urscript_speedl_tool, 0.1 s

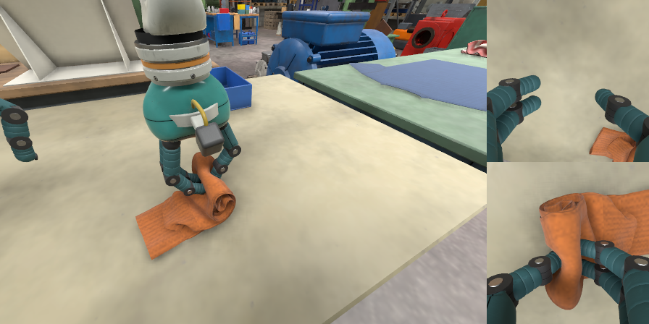R -55 196 181, 3 100 2, -87 3 -48, 9, tips 0 -12 143, 12 14 145, -12 15 145. L -310 142 148, 0 100 0, 59 0 81, 54, tips 0 36 145, 12 -35 147, -12 -35 147. Base. Head -28 42. Camera 242, 0 67 74, 100 0 0

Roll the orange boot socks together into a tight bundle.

speedl(in_tool([0.000, 0.016, -0.013, 0.60, -0.02, -0.04]), a=5) # right
rq_move(255) # right
set_thumb([0.000, 0.000, 0.000]) # right
set_index([0.000, 0.000, 0.000]) # right
set_middle([0.000, 0.000, 0.000]) # right
speedl(in_tool([0.000, 0.000, 0.000, 0.00, 0.00, 0.00]), a=5) # left
rq_move(145) # left
set_thumb([0.000, 0.000, 0.000]) # left
set_index([0.000, 0.000, 0.000]) # left
set_middle([0.000, 0.000, 0.000]) # left
set_base([0.000, 0.000, 0.00])
set_head([0.00, 0.00])
